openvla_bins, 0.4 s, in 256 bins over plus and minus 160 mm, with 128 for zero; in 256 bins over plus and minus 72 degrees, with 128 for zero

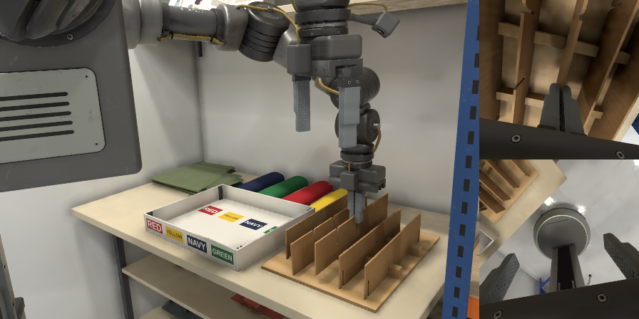R 113 -41 550, 6 96 26, 31 23 -92, 110. L 261 128 905, 6 96 26, 74 13 -66, 2. Base. Camera 1259, -6 -96 -26

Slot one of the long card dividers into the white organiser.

128 128 128 128 128 128 255 115 80 129 127 119 126 0 128 128 128
